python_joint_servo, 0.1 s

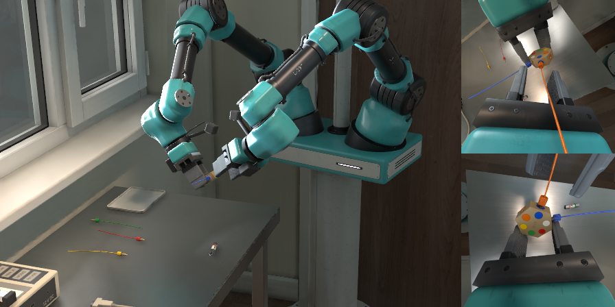R joints -12 55 75 26 49 -125, 711 -9 897, -1 64 -77, 87 39 31, 44. L joints -6 50 76 37 55 45, 707 63 941, 1 -77 -64, -87 31 -39, 38. Camera 2128 1088 1611, -77 -55 -34, -57 82 -2
right.servo_j([-0.217, 0.960, 1.311, 0.450, 0.860, -2.174])
right.gripper.move(0.044)
left.servo_j([-0.113, 0.871, 1.332, 0.644, 0.965, 0.789])
left.gripper.move(0.038)

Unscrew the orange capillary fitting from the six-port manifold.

right.gripper.move(0.034)
left.servo_j([-0.114, 0.873, 1.332, 0.653, 0.963, 0.666])
left.gripper.move(0.017)
